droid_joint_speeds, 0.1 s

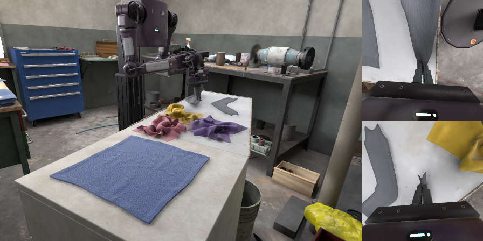R joints 2 2 -18 105 16 -97 49, 467 -132 857, 14 3 -99, -72 -68 -13, 3. L joints -17 6 -12 122 -15 -97 -70, 371 159 857, 14 4 -99, -98 15 -14, 4. Torso joints 785. Base. Camera 910 -1280 1160, -40 85 -34, 90 44 4

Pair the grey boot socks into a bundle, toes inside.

[-0.12, 0.01, 0.06, 0.28, 0.02, 0.17, -0.04, 0.97, 0.09, 0.17, -0.14, 0.15, 0.01, 0.00, 0.22, 0.96, 0.000, 0.000, 0.000, 0.00]
